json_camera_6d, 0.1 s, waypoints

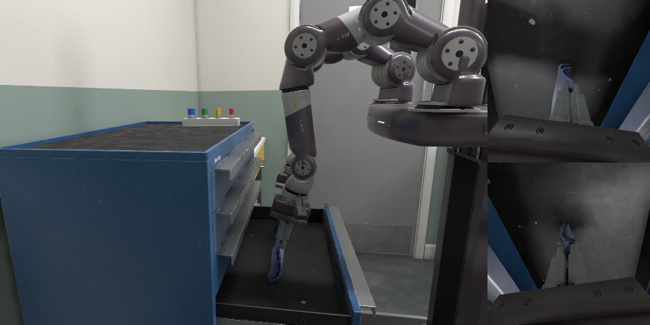R 136 159 1049, -22 96 18, 97 24 -10, 8. L 98 213 824, -23 93 28, -96 -27 9, 5. Base. Camera 1071, -1 -98 -21
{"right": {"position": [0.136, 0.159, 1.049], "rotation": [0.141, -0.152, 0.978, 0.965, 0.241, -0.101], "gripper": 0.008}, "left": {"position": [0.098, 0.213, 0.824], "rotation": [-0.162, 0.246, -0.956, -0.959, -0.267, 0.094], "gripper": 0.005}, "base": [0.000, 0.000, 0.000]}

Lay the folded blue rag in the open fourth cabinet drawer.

{"right": {"position": [0.156, 0.175, 1.050], "rotation": [0.146, -0.160, 0.976, 0.972, 0.209, -0.111], "gripper": 0.008}, "left": {"position": [0.117, 0.230, 0.824], "rotation": [-0.145, 0.234, -0.961, -0.962, -0.262, 0.082], "gripper": 0.004}, "base": [0.000, 0.000, 0.000]}
